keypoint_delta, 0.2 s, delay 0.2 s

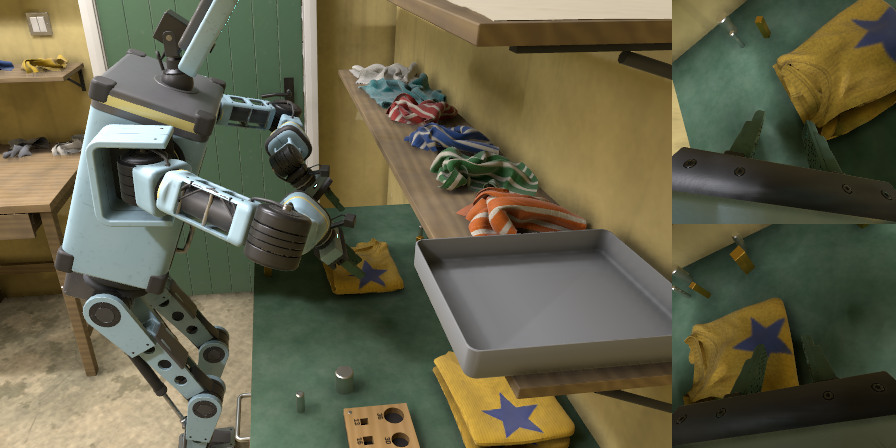R 53 709 1114, 64 75 18, 11 14 -98, 44. L -4 694 1362, 62 78 -1, -51 40 -76, 48. Base. Camera 1600, 0 47 88, 100 0 0

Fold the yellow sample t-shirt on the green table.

R499508503505495501504497501 L508513492520485487493505509 B500500500
